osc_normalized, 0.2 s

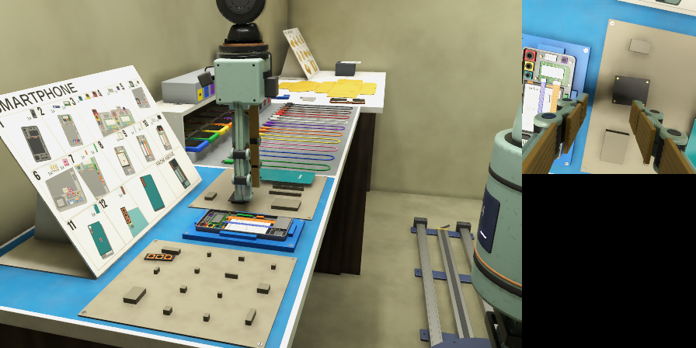R 617 182 859, -1 2 -100, 7 -100 -2, 60. Camera 363 976 1181, 26 -90 -35, -96 -27 -1

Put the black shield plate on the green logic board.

[0.102, -0.098, -0.053, -0.008, 0.001, 0.019, 0.32]
